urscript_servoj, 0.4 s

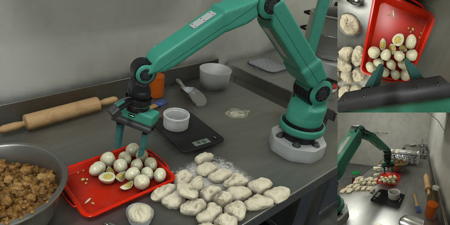R joints -27 38 85 49 -48, 499 256 92, 12 6 -99, 96 -25 10, 58. Camera 325 1003 619, 9 -87 -48, -99 -14 7
servoj([-0.4745, 0.6597, 1.4881, 0.8611, -0.8450])
rq_move(121)

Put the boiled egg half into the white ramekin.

servoj([-0.5052, 0.8357, 1.2050, 0.9399, -1.0154])
